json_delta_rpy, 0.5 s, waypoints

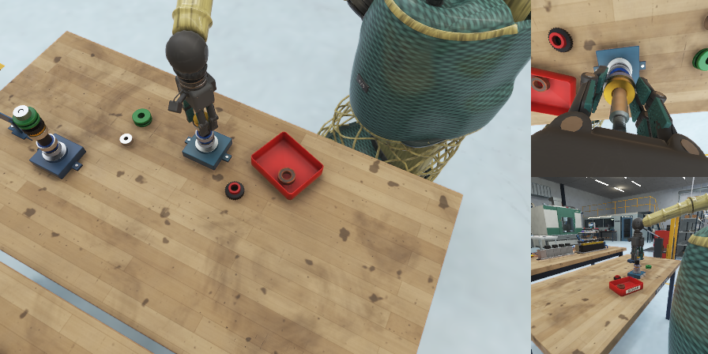R 700 0 142, 0 0 -100, 29 -96 0, 47. Camera 806 639 966, -20 -44 -87, -92 40 1

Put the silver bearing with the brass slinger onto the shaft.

{"arm": {"position": {"x": 1.3, "y": 0.7, "z": 2.8}, "rotation": {"roll": -0.1, "pitch": -0.8, "yaw": 0.4}, "grip": 0.57}}
